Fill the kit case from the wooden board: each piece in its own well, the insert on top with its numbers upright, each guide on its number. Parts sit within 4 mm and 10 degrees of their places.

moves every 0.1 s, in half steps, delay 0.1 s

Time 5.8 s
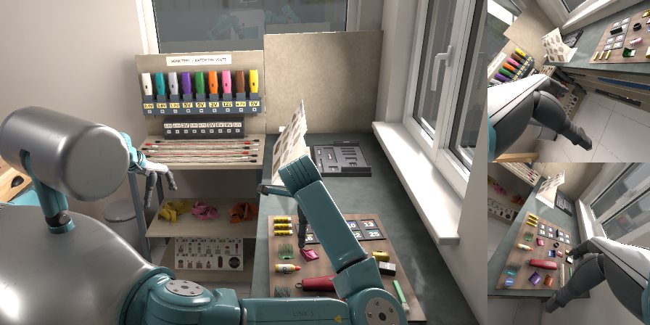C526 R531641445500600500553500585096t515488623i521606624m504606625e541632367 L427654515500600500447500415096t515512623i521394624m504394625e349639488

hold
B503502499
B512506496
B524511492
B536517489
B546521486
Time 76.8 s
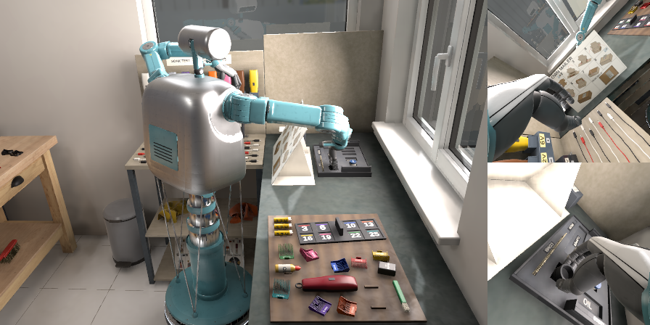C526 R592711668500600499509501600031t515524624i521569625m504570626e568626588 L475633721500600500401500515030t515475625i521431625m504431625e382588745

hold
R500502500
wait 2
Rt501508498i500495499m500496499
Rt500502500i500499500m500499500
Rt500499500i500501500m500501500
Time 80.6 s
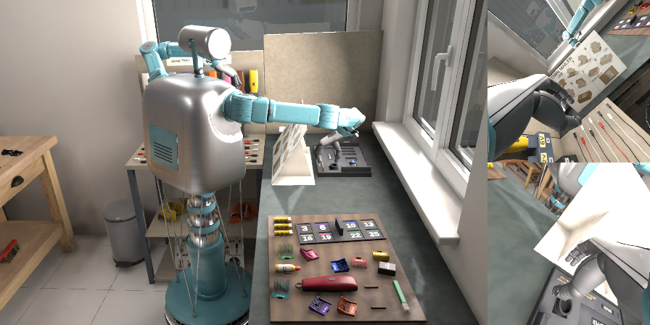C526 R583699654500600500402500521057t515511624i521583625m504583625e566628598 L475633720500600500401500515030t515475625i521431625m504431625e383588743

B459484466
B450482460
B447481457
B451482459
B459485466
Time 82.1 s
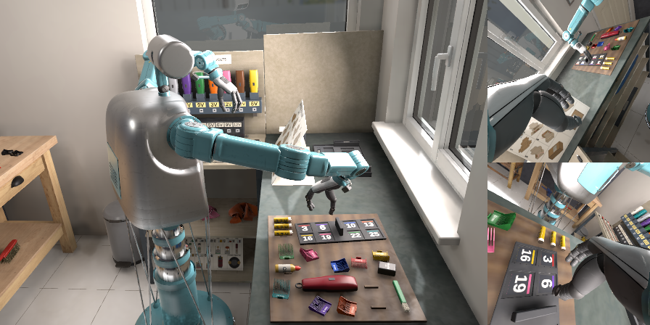C526 R556698550500600500415500552057t515511624i521583625m504583625e524628505 L476632647500600500412500547030t515475625i521431625m504431625e396588701

B478486480
hold
R502502506498498501500
hold
hold
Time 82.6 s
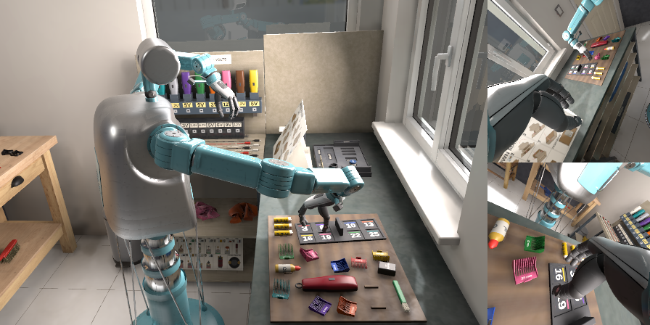C526 R548699531500600500418500557057t515511624i521583625m504583625e514628488 L475633633500600500415500552030t515475625i521431625m504431625e398588692

hold
hold
hold
hold
hold
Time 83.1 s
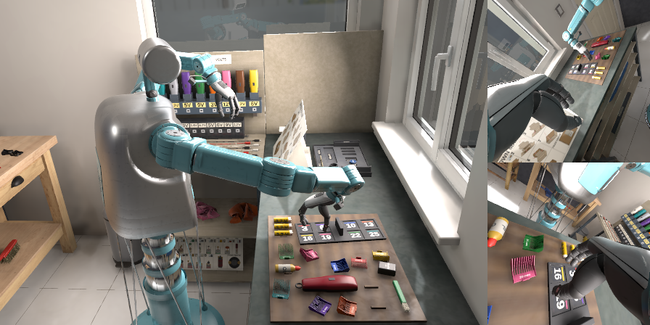C526 R548699531500600500418500557057t515511624i521583625m504583625e514628488 L475633633500600500415500552030t515475625i521431625m504431625e399588692

R498500494500482500500
R496500489500460500500
R489500476500438500500
R481500460500422500500
R472500444500412500500
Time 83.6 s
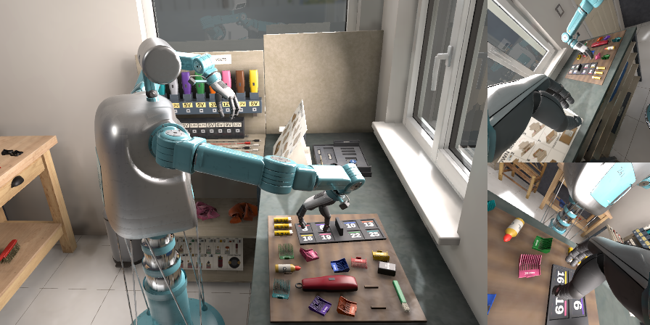C526 R547699527500600500404500527057t515511624i521583625m504583625e515628492 L475633633500600500415500552030t515475625i521431625m504431625e399588692

R467500431500410500500
R466500417498412501500
R468500405498412501500
R478500397501412502500
R493498396501412502500
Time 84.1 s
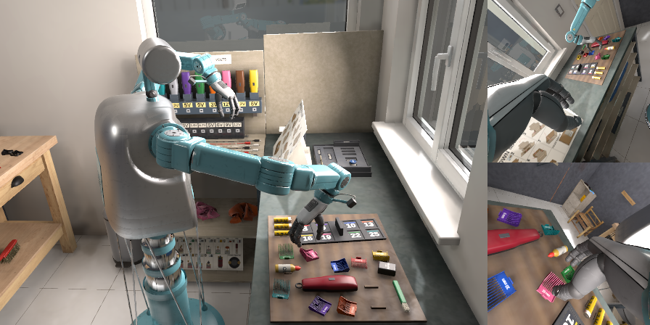C526 R539699509501600500410501456057t515511624i521583625m504583625e512624481 L475633633500600500415500552030t515475625i521431625m504431625e398588692

R514500402500410500500e471476442
R535502409500410500500
R554506421498412501500
R565512432498420501500
R552526456500442500500
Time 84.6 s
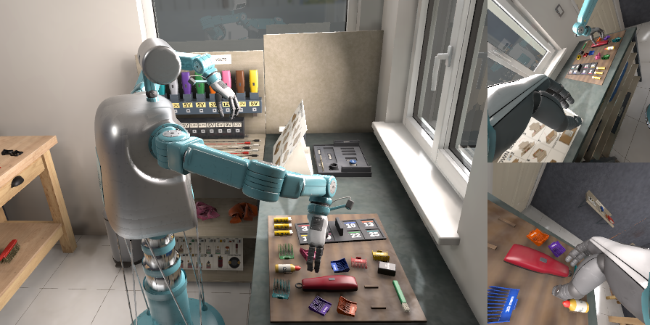C526 R547699483500600500477500403057t515511624i521583625m504583625e503619465 L475632633500600500415500552030t515475625i521431625m504431625e398588692

R530534477499468498500
R512526492499488498500
hold
hold
hold
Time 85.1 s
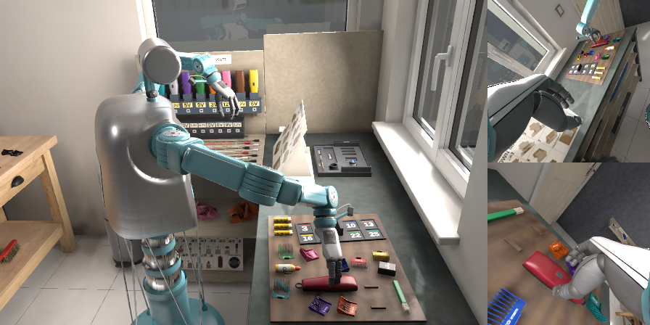C526 R552705478500600500498500400057t515511624i521583625m504583625e503621465 L475632633500600500415500552030t515475625i521431625m504431625e399588692

hold
R501502502
hold
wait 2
R503516501
R503532501
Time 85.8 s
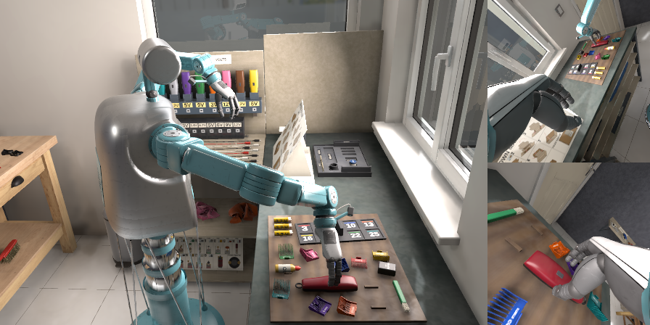C526 R552705478500600500498500400057t515511624i521583625m504583625e503621465 L475633633500600500415500552030t515475625i521431625m504431625e399588692

R502538499
R502534499
R500520500
hold
R500500500
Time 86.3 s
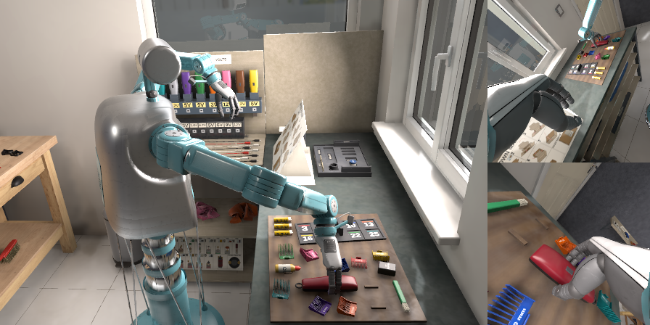C526 R553713478500600500498500400057t515511624i521583625m504583625e505624468 L475633633500600500415500552030t515475625i521431625m504431625e399588692

Rt500504500i500497500m500497500
Rt500506500i500495500m500495500
Ri500495500m500495500
Rt500505500i500495500m500495500
Rt500504500i500495500m500495500
Rt500499500i500499500m500495500
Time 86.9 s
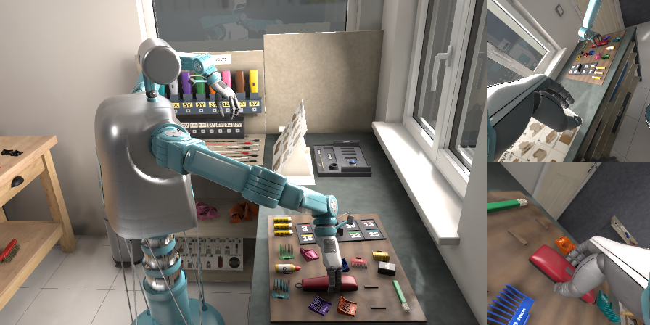C526 R553713478500600500498500400045t515516624i521577625m504577626e505624468 L475633633500600500415500552030t515475625i521431625m504431625e399588692

Rt500505499i500497499m500499499
Rt501516497i499491498m500496498
Rt502526494i499486497m500494497
Rt502526494i499485497m500492498
Rt502526494i500483497m500491498
Rm500490498
hold
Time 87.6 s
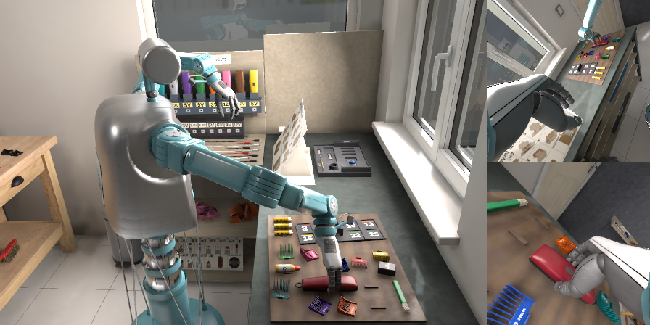C526 R553713478500600500498500400042t516518624i521575625m504576625e505624468 L475633633500600500415500552030t515475625i521431625m504431625e399588692

Rm500491498
hold
hold
R500478500
R498452501500502500500
R490426501500516500500
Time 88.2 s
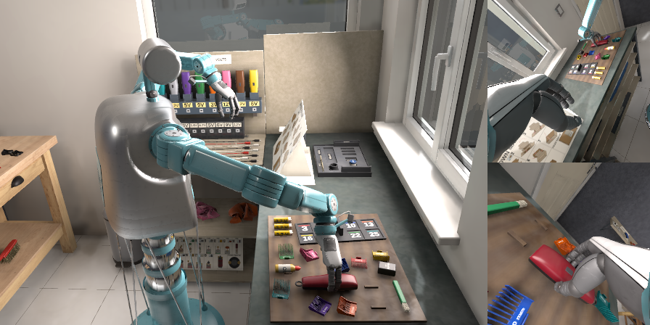C526 R553708478500600500498500400042t516518624i521575625m504575625e504622467 L475633633500600500415500552030t515475625i521431625m504431625e399588692

R479414506500536500500
R467436508500562500500e499478498
R458466513500580500500e508490510
R455488512500588500500e508502510
R460498512501590502500e505508507
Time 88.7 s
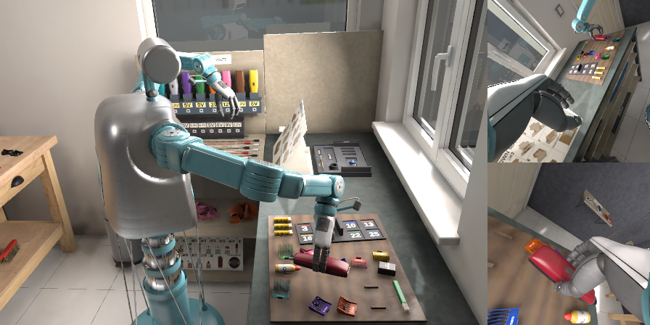C526 R544695480501600500445501417042t516518624i521575625m504575625e503618466 L475633633500600500415500552030t515475625i521431625m504431625e399588692

R469500509501592502500
R479500507500590500500
R491500505500590500500
R501500502501590502500
R515498499501588502500
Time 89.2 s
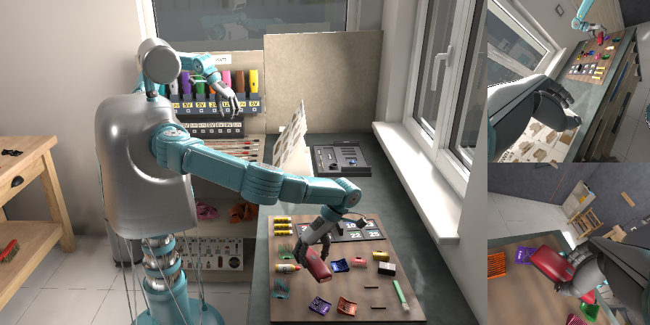C526 R540695482500600500401500484042t515518624i521575625m504575625e504621466 L475632633500600500415500552030t515475625i521431625m504431625e398588692

R525500498500584500500
R529500498500568500500
R526498497500550500500
R516498498500526500500
R506498500499508498500
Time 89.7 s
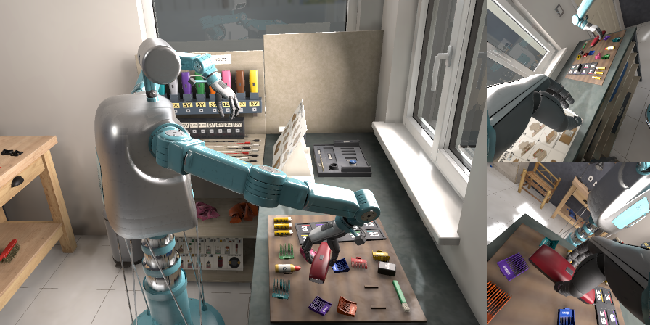C526 R546695481500600500407499538042t516518624i521575625m504575625e505624469 L475633633500600500415500552030t515475625i521431625m504431625e398588692

hold
hold
hold
B503502505
B512509518
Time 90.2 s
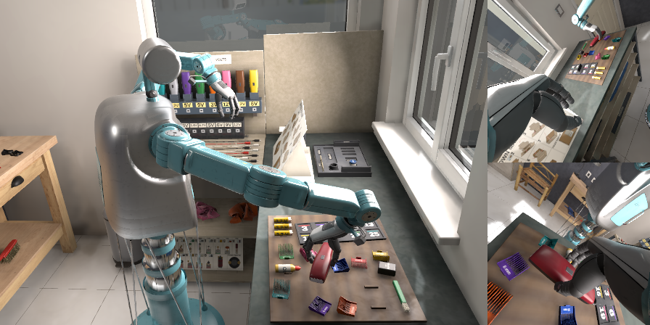C526 R546695482500600500407500538042t516518624i521575625m504575625e505624469 L475632633500600500415500552030t515475625i521431625m504431625e398588692

B523518535
B533527550
Rt501526494 B538531559
B538531560
B534528553
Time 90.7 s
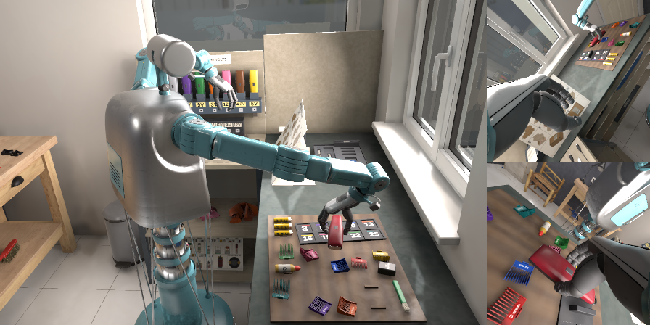C526 R568695530500600500402500519042t515518624i521575625m504575625e530624509 L470633665500600500406500535030t515475625i521431625m504431625e383588708

B525521540
B514511522
B507504511
B512504517
B525510534
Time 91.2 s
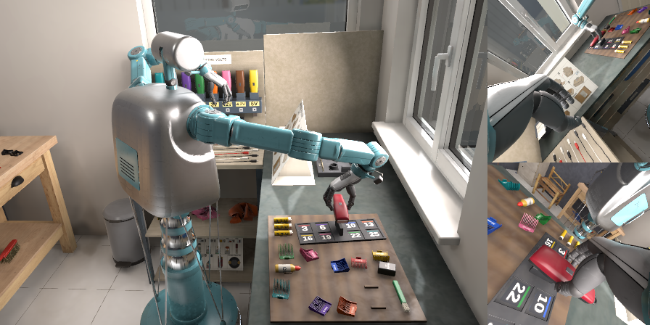C526 R575695554500600500400500510042t515518624i521575625m504575625e540624532 L464632679500600500403500526030t515475625i521431625m504431625e375588716

R501500510 B538516551
B546520560
B547520561
B541518555
B531513542
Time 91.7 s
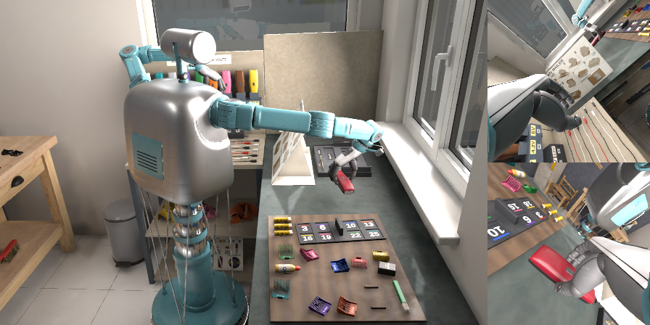C526 R589695606500600500400500491042t515518624i521575625m504575625e557624571 L456633708500600500400500507030t515475625i521431625m504431625e363588724

B518507524
B509502511
B512501516
B525503532
B539505549
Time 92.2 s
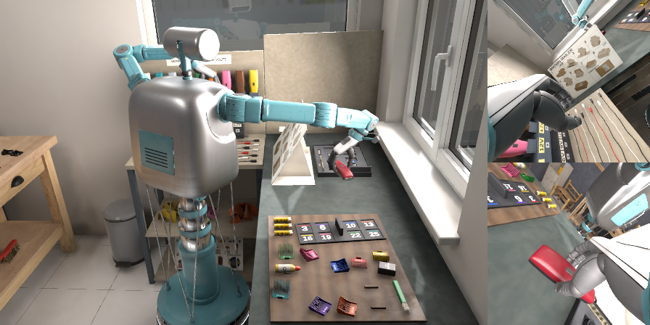C526 R593695634500600501402501480042t515518624i521575625m504575625e566624602 L450632721500600501400500496030t515475625i521431625m504431625e354588729

B548507559
B550507562
B546506557
B537505546
B524503529
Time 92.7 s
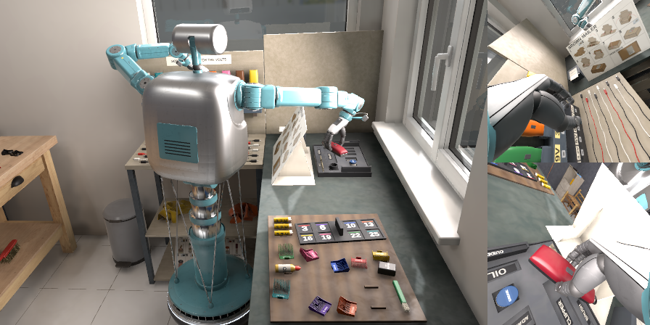C526 R596695688500600500408500461042t515518624i521575625m504575625e576624646 L439633745500600500403500477030t515475625i521431625m504431625e344588732

B509501511
hold
hold
hold
hold
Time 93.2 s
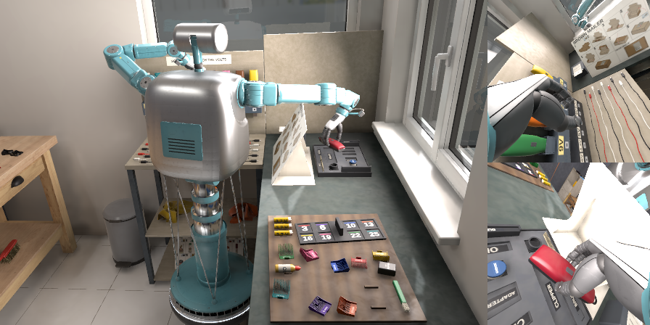C526 R596695696500600500409500458042t515518624i521575625m504575625e577624658 L437632748500600500404500474030t515475625i521431625m504431625e342588733

hold
hold
R498498505501516502500
R498498511499532504500
R498500518500552506500t503526493
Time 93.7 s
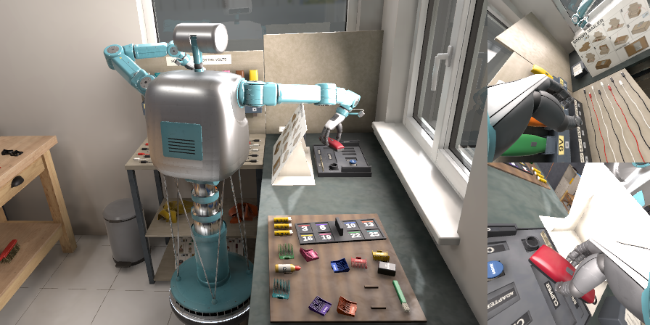C526 R596695697499600500406500465042t515518624i521575625m504575625e577624658 L437633748500600500404500474030t515475625i521431625m504431625e342588733

R499508520500564506500
R502534516500558506500
R502562512501542504500
R501564508501522502500
R499548503
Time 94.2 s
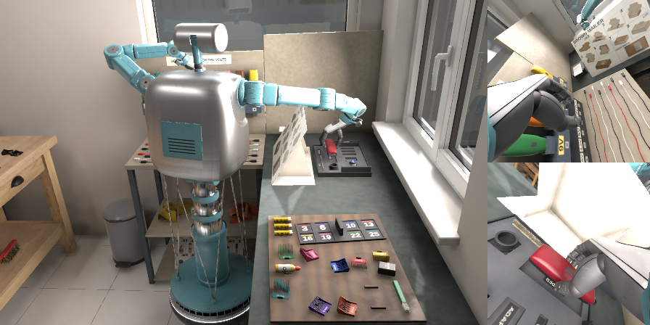C526 R595704701495600501401495509042t515519624i521575625m504575625e576629658 L437633748500600500404500474030t515475625i521431625m504431625e342588733

R500524500
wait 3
R500498500
hold
R500502500
R500504500500498500500
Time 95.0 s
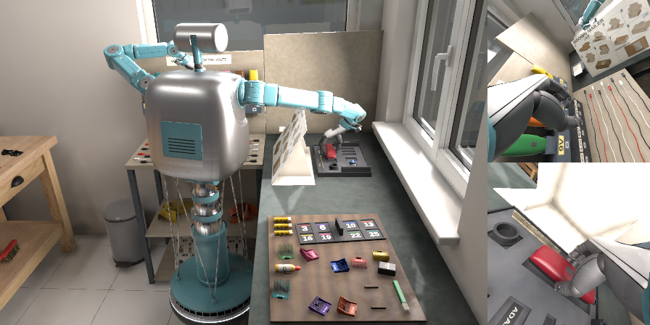C526 R595709701495600502401495510042t516519624i521575625m504575625e575634661 L437633748500600500404500474030t515475625i521431625m504431625e342588733

R500506500
R500506500
R500508500
R500508500
R500508500
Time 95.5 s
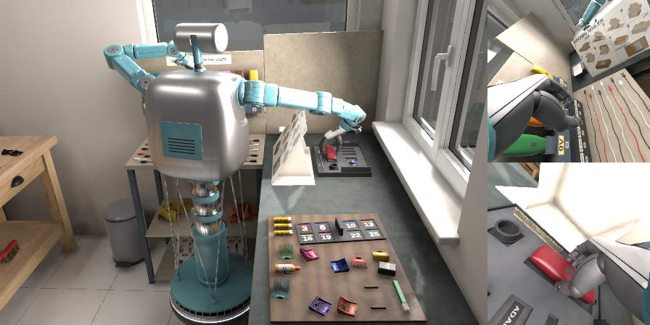C526 R595711701495600502401494509042t515519624i521575625m504575625e573636663 L437633748500600500404500474030t515475625i521431625m504431625e342588733

R500506500
hold
R500500500
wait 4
R501498497
hold
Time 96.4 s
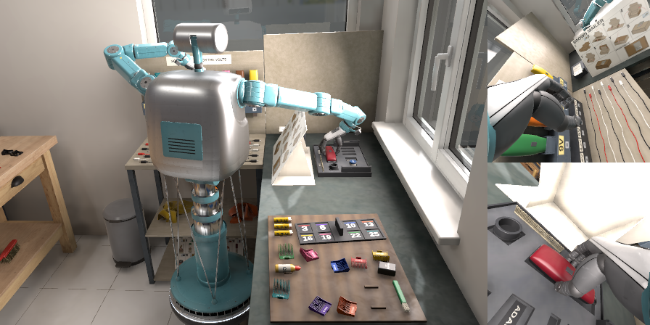C526 R595712701495600502401494509042t515519624i521575625m504575625e573636664 L437633748500600500404500474030t515475625i521431625m504431625e342588733

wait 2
R500500500t501513498i499491499m500495499
Rt501500500i500499500m500499500
Rt500499500i500501500m500501500
Rt500499500i500501500m500502500
Rt500499500i500502500m500503500
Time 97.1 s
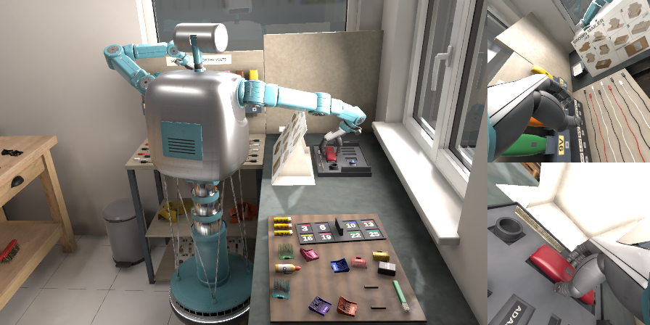C526 R595712701495600502401495509045t516516624i521577626m504576626e573636664 L437633748500600500404500474030t515475625i521431625m504431625e342588733

Rt500498500i500503500m500503500
Rt500497500i500503500
Ri500501500
Rt499499500
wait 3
R500480500
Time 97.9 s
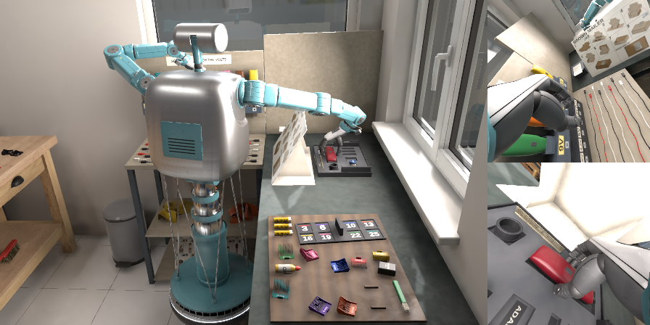C526 R595712701495600502401495509052t515513624i521580626m504580626e573636664 L437633748500600500404500474030t515475625i521431625m504431625e342588733

R497458499500494500500t500503500i500498500m500497500
R491440493500476500500t500506499i500496499m500497499
R483436487500454500500t500502500i500498500m500498500
R480454480499434498500t500506500i500496500m500497500
R486480473501422497500t500499500i500501500m501500500
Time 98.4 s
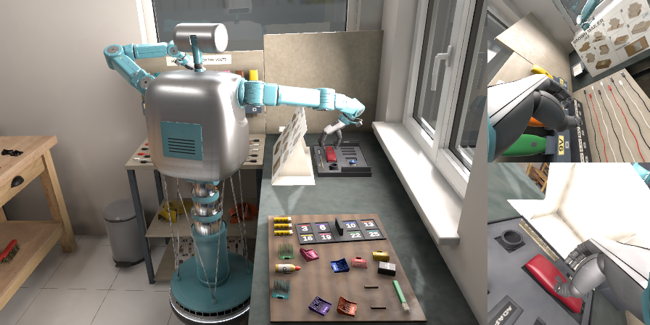C526 R594701700495600501400495492045t515517624i521577625m504577625e577629658 L437632748500600500404500474030t515475625i521431625m504431625e342588733

R504496471501418497500t500499500i500501500m500501500
R524500466499418498500m500501500
R538500463499418498500
R546500462501418497500e503482497
R552500460501418497500
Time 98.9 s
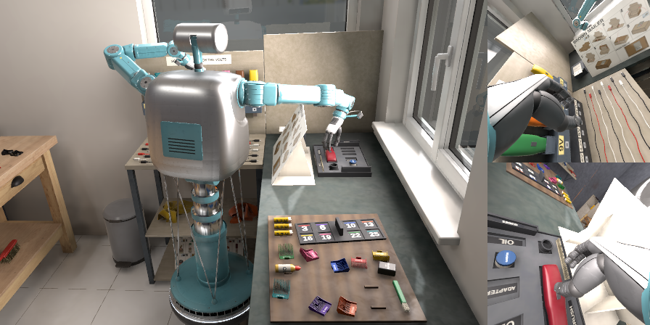C526 R598699690498600499437498423046t515517624i521577625m504577625e577624659 L437633748500600500404500474030t515475625i521431625m504431625e342588733

R552500462501422497500
R542500470502438499500
R531500480502456499500
R517500488500478500500
R505500496500492500500
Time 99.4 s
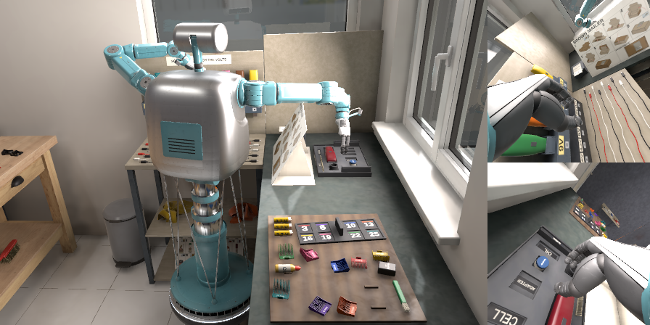C526 R609698683499600500487500401046t515517624i521577625m504577625e579621653 L437633748500600500404500474030t515475625i521431625m504431625e342588733

hold
hold
hold
B496499496
B487495483
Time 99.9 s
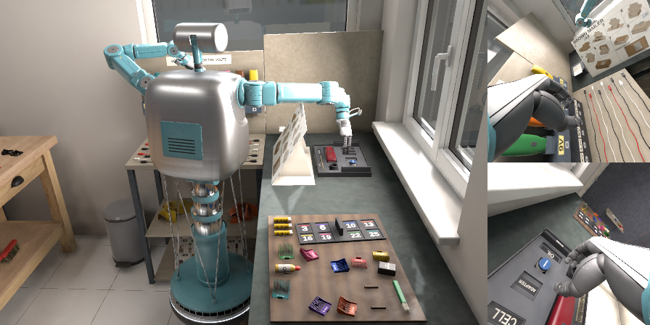C526 R609698682499600499488499401046t515517624i521577625m504577625e579621651 L437633748500600500403500474030t515475625i521431625m504431625e342588733

B473489466
B461484450
B453482440
B450481436
B451482439
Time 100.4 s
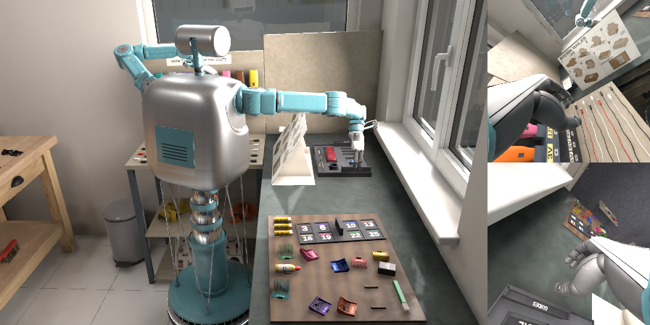C526 R612699627499600500470500405046t515517624i521577625m504577625e577621604 L456632725500600500400500492030t515475625i521431625m504431625e359588728

B457484446
B468488459
B481493475
B493497489
B493493487
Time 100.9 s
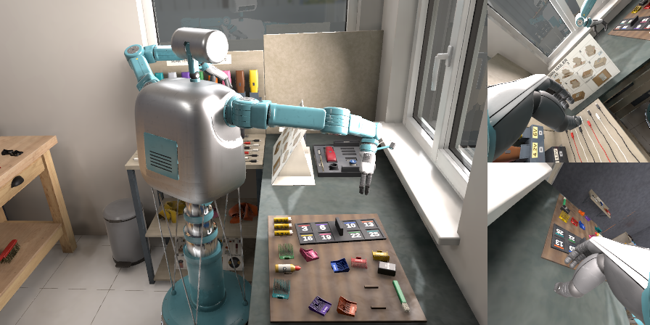C526 R607698588499600500457500410046t515517624i521577625m504577625e569621570 L465632706500600500400500506030t515475625i521431625m504431625e370588722

B484485471
B472476453
B463470441
B459467436
B460468436
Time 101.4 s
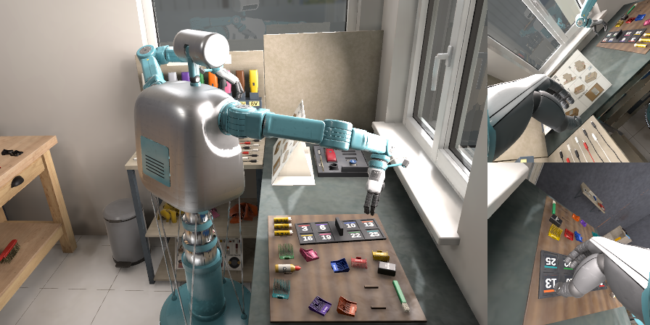C526 R603699547499600500444500417046t515517624i521577625m504577625e564621540 L480632684500600500402500521030t515475625i521431625m504431625e385588716

B464471442
B471476453
B481484469
B492493486
hold
